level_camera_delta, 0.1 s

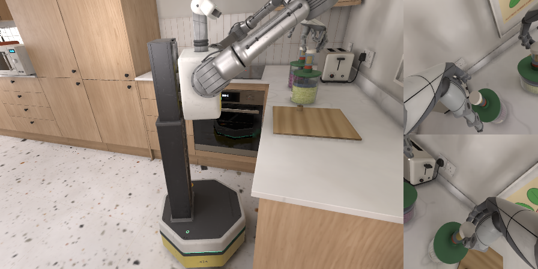R 515 150 1082, 0 100 0, 98 0 -20, 38, tips 14 23 134, 26 77 135, 7 77 135, -11 47 60. L 557 106 1319, 0 100 0, -94 0 33, 104, tips 9 10 133, 25 -112 135, 6 -113 135, -11 -113 131. Base. Camera 1311, -3 47 88, 100 6 0

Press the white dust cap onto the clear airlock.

R500502500500500499485t503542484i497479494m499479492r500499500
